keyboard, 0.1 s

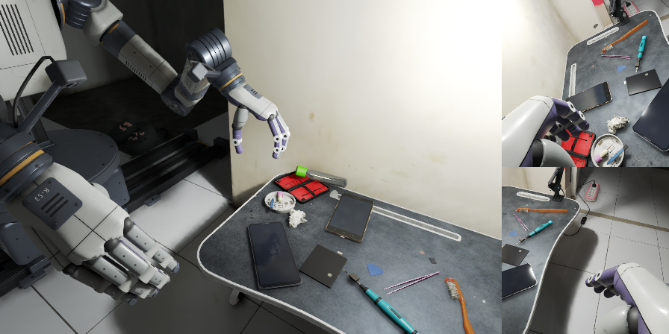R -144 275 262, 19 89 42, 76 14 -63, 96, tips 15 -12 123, 21 106 124, 4 106 125, -13 107 122, -28 104 102. L 13 302 551, 1 99 -11, -96 4 27, 66, tips 15 -7 124, 21 -88 125, 4 -88 125, -12 -89 122, -27 -88 110. Camera 692, 0 53 85, 100 0 0

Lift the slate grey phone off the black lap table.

R> d6 f1 s4 i4 e1 l1 L> d3 f9 s18 k1 q3
